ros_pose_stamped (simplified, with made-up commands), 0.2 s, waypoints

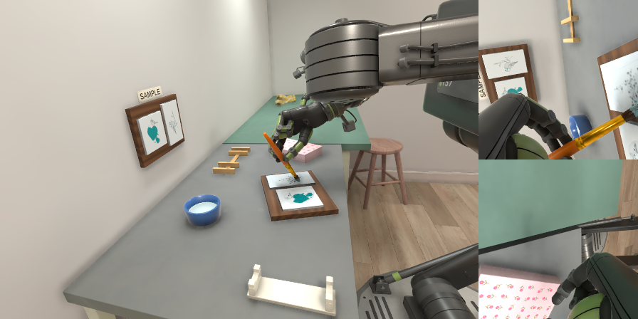R 362 -343 119, 50 64 -59, -71 -8 -70, 8, tips 15 30 125, 16 63 125, 7 44 75, -10 40 66, -22 39 59. L 444 -2 112, 43 70 -58, -85 52 0, 8, tips 16 -34 124, 25 -56 125, 6 -58 125, -10 -43 56, -22 -42 51. Base. Camera 433 568 341, 18 -91 -38, -98 -15 -11
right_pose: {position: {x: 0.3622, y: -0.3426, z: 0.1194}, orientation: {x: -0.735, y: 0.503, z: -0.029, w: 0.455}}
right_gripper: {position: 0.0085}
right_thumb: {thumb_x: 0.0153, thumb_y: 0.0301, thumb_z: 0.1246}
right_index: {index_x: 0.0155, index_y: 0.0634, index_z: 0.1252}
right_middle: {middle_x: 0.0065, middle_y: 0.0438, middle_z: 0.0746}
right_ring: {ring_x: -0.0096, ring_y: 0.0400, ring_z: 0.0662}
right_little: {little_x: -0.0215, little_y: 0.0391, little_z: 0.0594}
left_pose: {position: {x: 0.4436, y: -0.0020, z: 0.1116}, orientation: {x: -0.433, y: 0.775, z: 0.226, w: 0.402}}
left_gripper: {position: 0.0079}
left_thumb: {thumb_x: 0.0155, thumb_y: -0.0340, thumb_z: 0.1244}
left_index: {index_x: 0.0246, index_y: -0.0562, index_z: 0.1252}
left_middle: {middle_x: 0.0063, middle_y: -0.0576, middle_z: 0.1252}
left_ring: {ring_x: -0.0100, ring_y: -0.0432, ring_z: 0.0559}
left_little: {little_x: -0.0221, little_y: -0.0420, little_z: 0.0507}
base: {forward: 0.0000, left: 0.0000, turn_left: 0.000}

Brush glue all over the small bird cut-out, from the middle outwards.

right_pose: {position: {x: 0.3623, y: -0.3422, z: 0.1195}, orientation: {x: -0.730, y: 0.508, z: -0.032, w: 0.456}}
right_thumb: {thumb_x: 0.0152, thumb_y: 0.0305, thumb_z: 0.1243}
right_index: {index_x: 0.0156, index_y: 0.0638, index_z: 0.1257}
right_middle: {middle_x: 0.0065, middle_y: 0.0437, middle_z: 0.0746}
right_ring: {ring_x: -0.0096, ring_y: 0.0401, ring_z: 0.0654}
right_little: {little_x: -0.0214, little_y: 0.0391, little_z: 0.0595}
left_pose: {position: {x: 0.4550, y: -0.0104, z: 0.1216}, orientation: {x: -0.436, y: 0.773, z: 0.226, w: 0.401}}
left_gripper: {position: 0.0000}
left_thumb: {thumb_x: 0.0181, thumb_y: -0.0506, thumb_z: 0.1185}
left_index: {index_x: 0.0217, index_y: -0.0476, index_z: 0.1216}
left_middle: {middle_x: 0.0058, middle_y: -0.0511, middle_z: 0.1222}
left_ring: {ring_x: -0.0102, ring_y: -0.0430, ring_z: 0.0558}
left_little: {little_x: -0.0217, little_y: -0.0421, little_z: 0.0507}
base: {forward: -0.0003, left: -0.0003, turn_left: 0.000}
